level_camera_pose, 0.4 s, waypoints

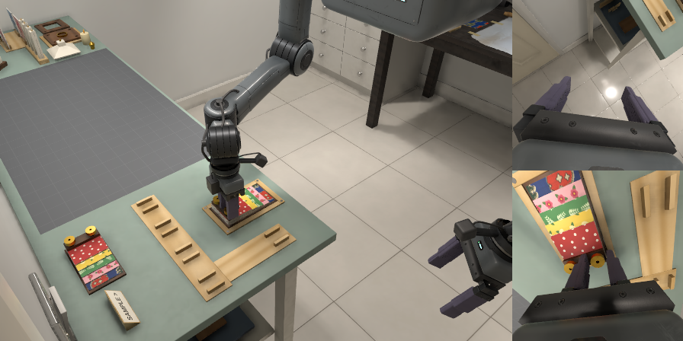R -85 781 782, 0 100 0, 48 0 -88, 33. L 317 657 461, -48 88 4, 11 1 99, 94. Base. Camera 830, -1 64 77, 100 2 0
R479695446500600500548500412033 L579664365452588504511501599094 B500500500

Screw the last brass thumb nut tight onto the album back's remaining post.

R478695446500600500598500478033
